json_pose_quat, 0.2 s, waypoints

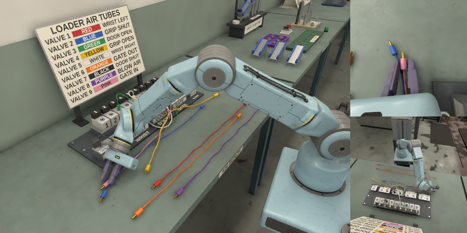R 634 366 870, 1 79 -61, 100 -2 0, 19. Base. Camera 160 735 1472, 42 -71 -57, -87 -49 -3
{"arm": {"position": [0.634, 0.366, 0.870], "rotation": [0.310, -0.641, -0.629, -0.314], "gripper": 0.019}, "base": [0.000, 0.000, 0.000]}

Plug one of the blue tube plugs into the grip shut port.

{"arm": {"position": [0.634, 0.366, 0.867]}}
